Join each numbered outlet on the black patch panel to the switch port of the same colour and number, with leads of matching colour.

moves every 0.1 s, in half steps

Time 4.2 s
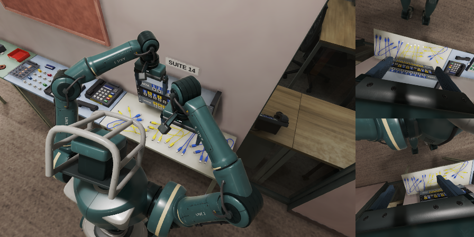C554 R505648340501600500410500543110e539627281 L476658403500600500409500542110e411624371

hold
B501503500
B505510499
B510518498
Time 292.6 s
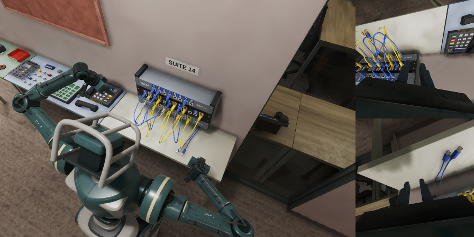C554 R541776375528573562414491550025e563715276 L414708442533590529434500575026e332687401

R435550549498500479500e530550648
R426524563498500483500e514550662
R420512568e495548654
R423508571e481540638
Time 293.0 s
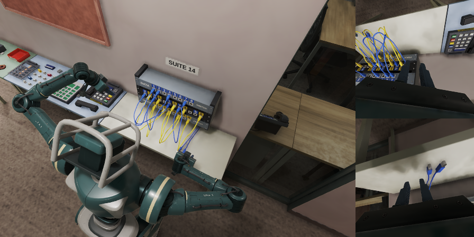C554 R525781388535571561413500550025e566725308 L414708442533590529434500575026e332687401

R446510562
R472510547
R490506525
R495502509
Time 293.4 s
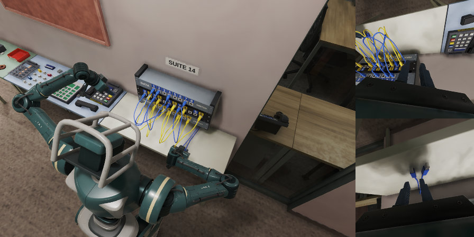C554 R520783396535571561413500550025e563730324 L414708442533590529434500575026e332687401

hold
R500500500
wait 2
R504504500
R509508500498500501500
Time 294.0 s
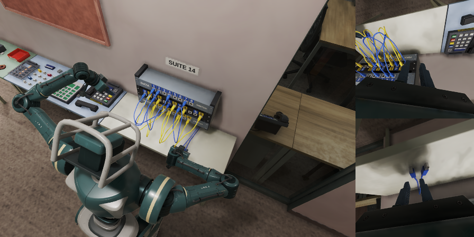C554 R520783397535571561413500550025e563730323 L414708442533590529434500575026e332687401

R508516498
R504522498496500502500
R500526500
R498522501
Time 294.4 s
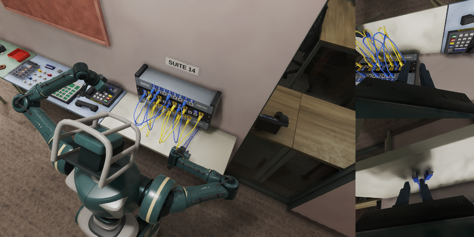C554 R521788396534572560413500550025e563731323 L414708442533590529434500575026e332687401

R500518500
R502512499
R500506500
hold
hold
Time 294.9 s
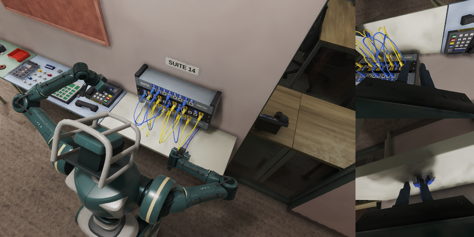C554 R521790396534572560413500550025e562732323 L414708442533590529434500575026e332687401

R500502500498500501474
hold
hold
hold
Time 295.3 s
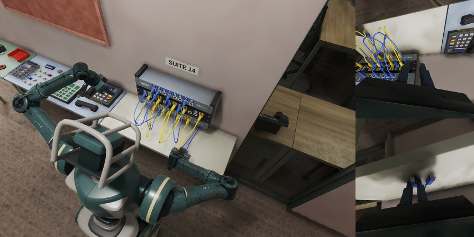C554 R521790396535573559413500550012e562732323 L414708442533590529434500575026e332687401

hold
hold
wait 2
R512498497
R527494491500502500500e511482477
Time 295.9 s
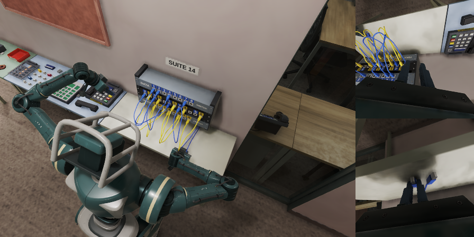C554 R523790396534573559413500550011e563732322 L414708442533590529434500575026e332687401

R549492483500506500500e514476460
R565494477500512500500e515478448
R573496476500516500500e513480445
R575498475500520500500e509482451
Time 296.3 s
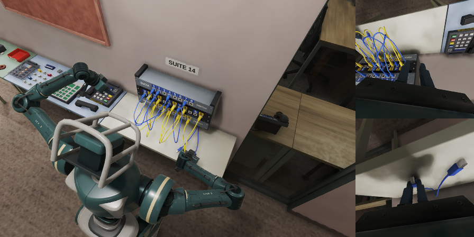C554 R537789391540573556418500558011e566727312 L414708442533590529434500575026e332687401

R575500472500522500500e508484452
R574502473500520500500e506484453
R572502474500516500500
R570502475499514498500
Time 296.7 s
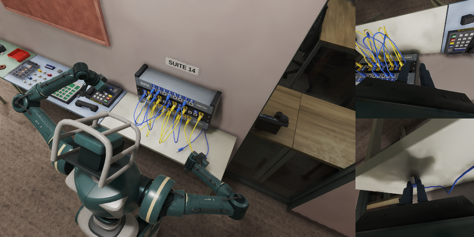C554 R552789385547573550427500568011e567724301 L414708442533590529434500575026e332687401

R557506479
R537508489500504500514
R518506496
R505502497
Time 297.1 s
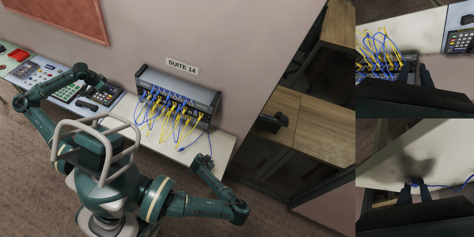C554 R559790383548573549429500570025e567722296 L414708442533590529434500575026e332687401

hold
hold
hold
hold
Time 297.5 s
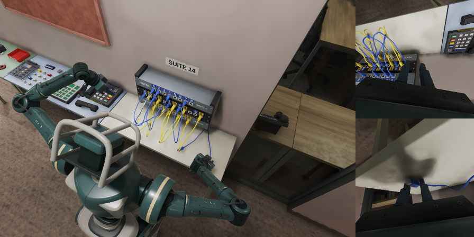C554 R559790383549573549429500570025e567722296 L414708442533590529434500575026e332687401

hold
hold
hold
hold
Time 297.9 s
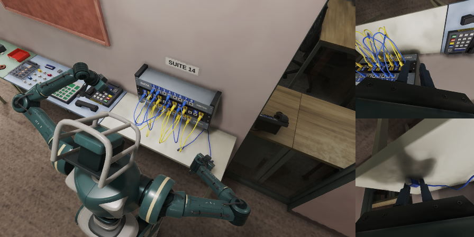C554 R559790383549573549429501570025e567722296 L414708442533590529434500575026e332687401

hold
hold
hold
hold
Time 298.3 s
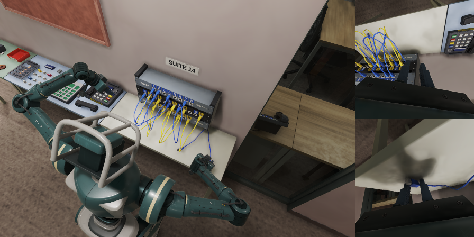C554 R559790383549573549429501570025e567722296 L414708442533590529434500575026e332687401

hold
R498496501
R495492504
R490490512
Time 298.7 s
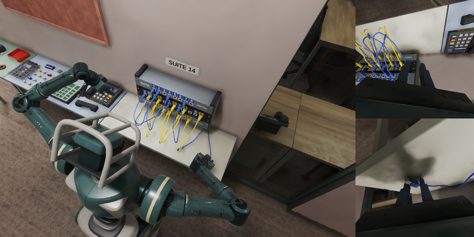C554 R559789383549573548429501570025e567722296 L414708442533590529434500575026e332687401

R486492513
R488486512
R491478509
R495468504
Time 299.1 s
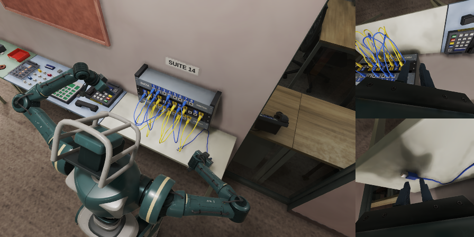C554 R556786385548573548429500570025e567722299 L414708442533590529434500575026e332687401

R500464500
R502476499
hold
hold
hold
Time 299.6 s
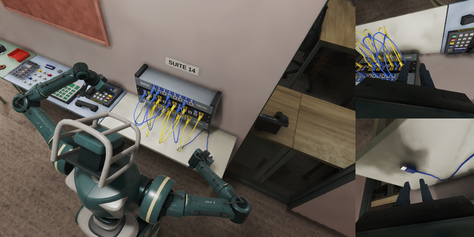C554 R556781385549573548429500570025e567721298 L414708442533590529434500575026e332687401

R500500500489500510500
R501500497477502520500
R498498496472502525500
R498500496469502524500e503480525
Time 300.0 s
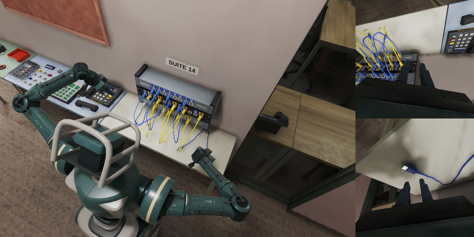C554 R556781385540584537430501571025e567719299 L414708442533590529434500575026e332687401

R498500496469504524500
R500498496469504524500
R497500495470502526500
R498500496472502525500
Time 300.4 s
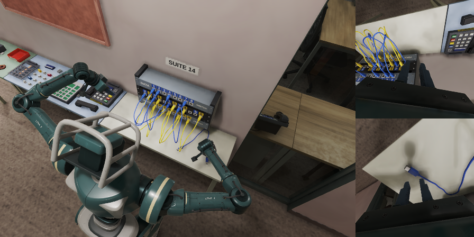C554 R556781384523596516430505572025e568716306 L414708442533590529434500575026e332687401

R498500496472504525500
R498498496470504526500
R497500495469502524500
R498500496473496522500
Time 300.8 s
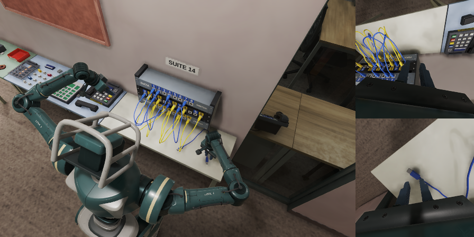C554 R555781383505600495431507572025e567716314 L414708442533590529434500575026e332687401

R499500498484460517500
R501500497494420514500
R499500498499400512500e500496500
R500500500502396513500
